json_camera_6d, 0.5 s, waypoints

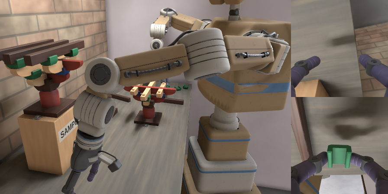R 119 -62 1281, 24 93 28, 30 -35 89, 27, tips 0 -22 145, 0 21 146. L -161 226 573, -25 86 45, -39 34 -85, 58, tips 0 38 146, 0 -37 146. Base. Camera 487, 1 -93 -37
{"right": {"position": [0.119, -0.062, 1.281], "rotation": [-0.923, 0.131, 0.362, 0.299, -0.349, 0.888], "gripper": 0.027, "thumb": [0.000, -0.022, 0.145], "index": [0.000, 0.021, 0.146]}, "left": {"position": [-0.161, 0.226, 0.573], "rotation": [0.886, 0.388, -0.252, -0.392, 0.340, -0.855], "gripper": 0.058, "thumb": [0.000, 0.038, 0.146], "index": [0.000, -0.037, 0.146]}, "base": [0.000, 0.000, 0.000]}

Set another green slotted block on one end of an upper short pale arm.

{"right": {"position": [0.083, -0.161, 1.168], "rotation": [-0.681, -0.016, 0.732, 0.710, -0.259, 0.655], "gripper": 0.012, "thumb": [0.000, 0.004, 0.133], "index": [0.000, -0.018, 0.125]}, "left": {"position": [-0.161, 0.226, 0.573], "rotation": [0.886, 0.388, -0.252, -0.392, 0.340, -0.855], "gripper": 0.059, "thumb": [0.000, 0.038, 0.146], "index": [0.000, -0.038, 0.146]}, "base": [0.000, 0.000, 0.000]}
